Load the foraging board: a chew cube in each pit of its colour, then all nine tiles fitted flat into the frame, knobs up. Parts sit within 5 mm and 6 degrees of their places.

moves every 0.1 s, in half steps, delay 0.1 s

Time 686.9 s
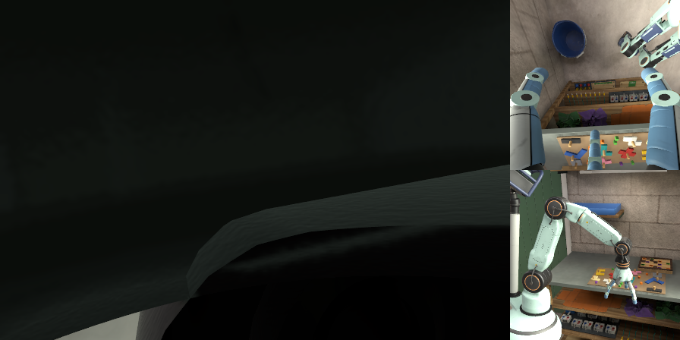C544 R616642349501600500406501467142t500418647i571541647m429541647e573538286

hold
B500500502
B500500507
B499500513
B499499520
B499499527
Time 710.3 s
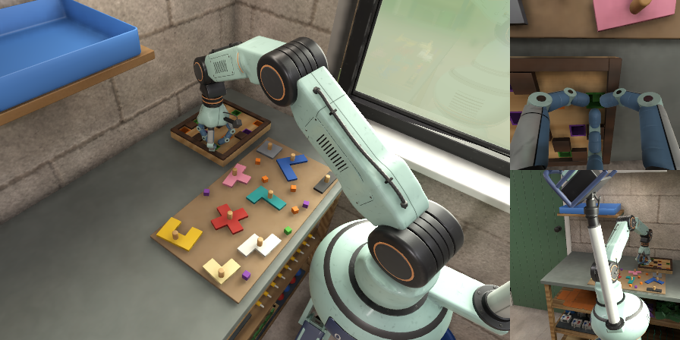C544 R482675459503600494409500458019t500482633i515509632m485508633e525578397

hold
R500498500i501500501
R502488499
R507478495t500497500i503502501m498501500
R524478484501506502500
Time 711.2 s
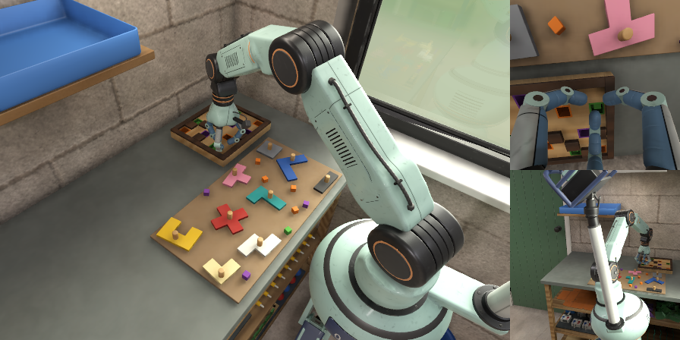C544 R491671453500600495405498469026t500479633i518511633m482510633e530567392

R590498444497550508500
R587500447497552508500
R587502447497552508500
R589504446495550508500
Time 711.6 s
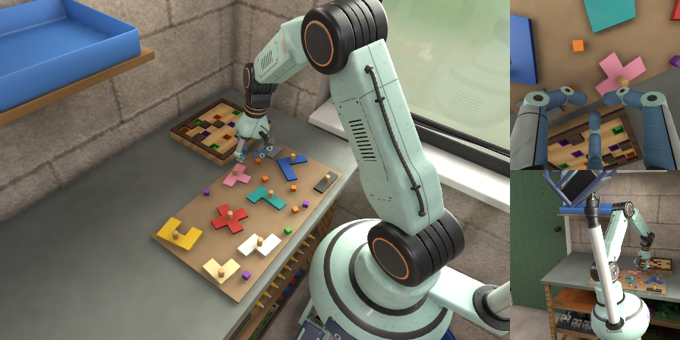C544 R510670441491599496401491506026t500479633i518511633m482510632e542552383

R589504446492548507500
R585506448492546507500
R583510448492540507500
R569512458493528505500
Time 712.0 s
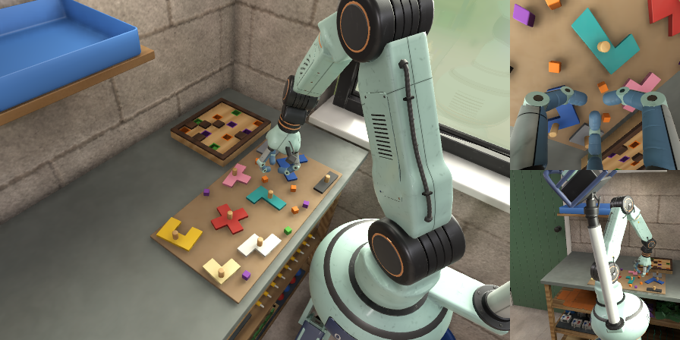C544 R529671429482598497411485542026t500479633i518511633m482510632e553544376

R554514468496516501500
R533518479497506499500
R517518489
R505512496
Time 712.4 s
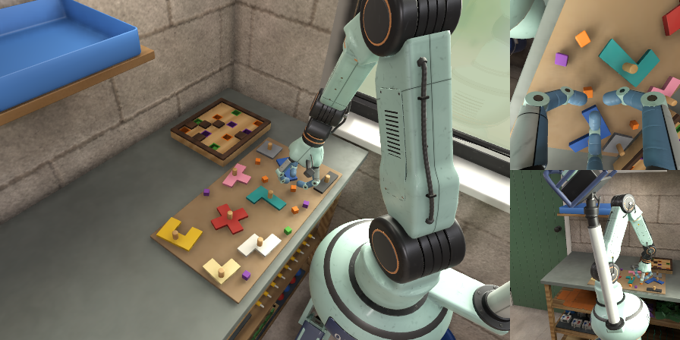C544 R540674422479598497418484555026t500479633i518511633m482510632e558542375

R500506500500500500500
R500504500
hold
hold
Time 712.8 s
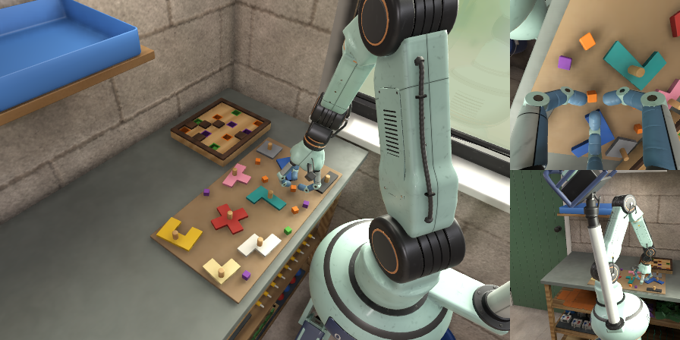C544 R541676421479598496418484555026t500479633i518511633m482510632e558542377

hold
R502500499
R503502497500502500500
R503508497
R502514499i499499499
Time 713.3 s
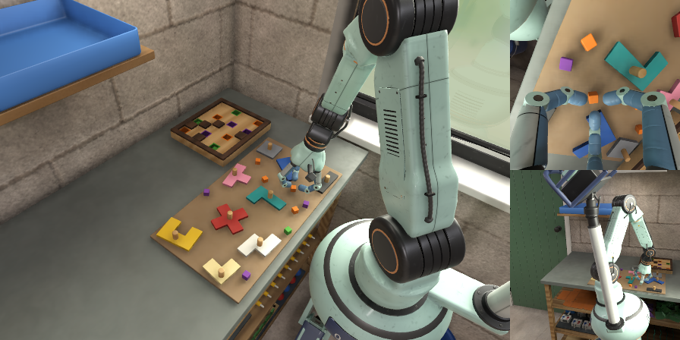C544 R542677421479598497419484556026t500479633i518511633m482510632e558542377

R500514500t500503499i496497498m503498499
R500510500t500505500i495497499m504498500
R500506500
Rt500504501i496498501m504498501
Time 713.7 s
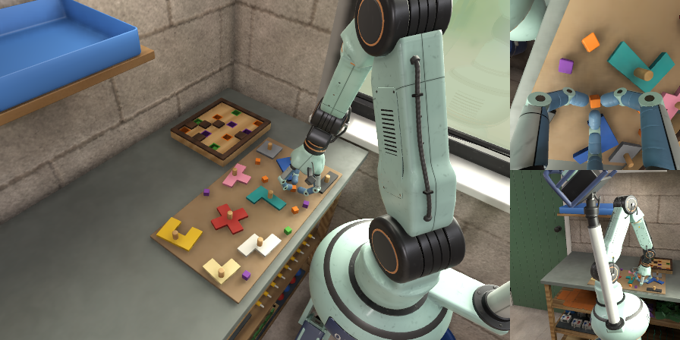C544 R542679421479598496419484556019t500482632i515508632m484509632e558544379

Rt500504500i496498500m504498500
R500500500t500504500i496498500m504498500
Rt500500499i499499499m501500499
Rt500502498i497498498m503498498
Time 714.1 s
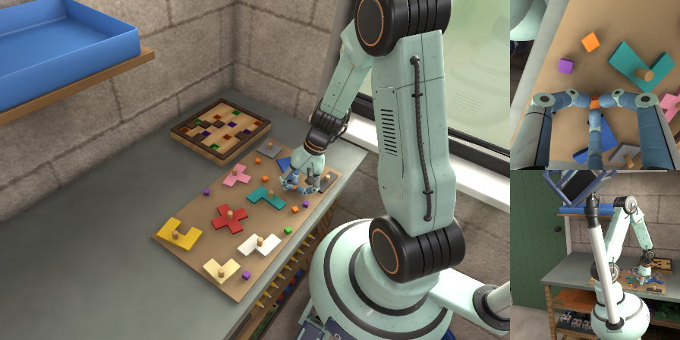C544 R542679421479598497419484556014t500485633i513508633m487507633e558544379

Ri496497497m504498497
R500498500m503498498
R498488501
R491476505
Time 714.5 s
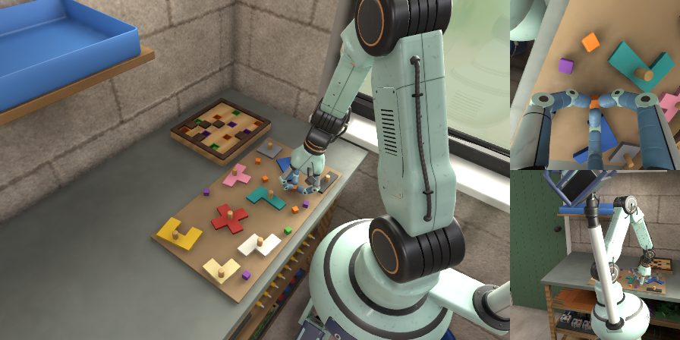C544 R542679421479598496419484556013t500485633i513507633m488507632e558544379

R472472517499502498500
R448476533499506498500
R421480550500512500500
R402482562501516502500
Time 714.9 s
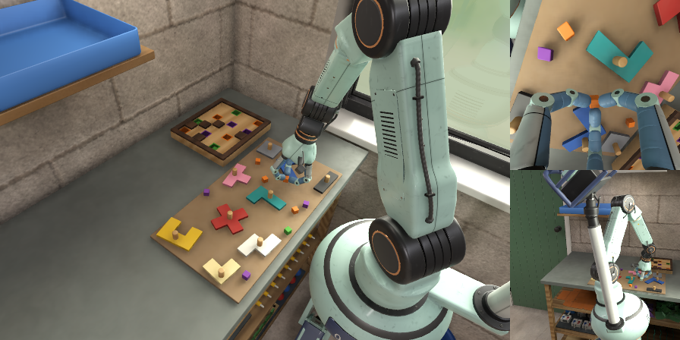C544 R534674426480598497420485559013t500485633i513507633m488507632e556543376

R390484571501520502500
R385488575501522502500
R383490575501524502500
R385490573501526502500
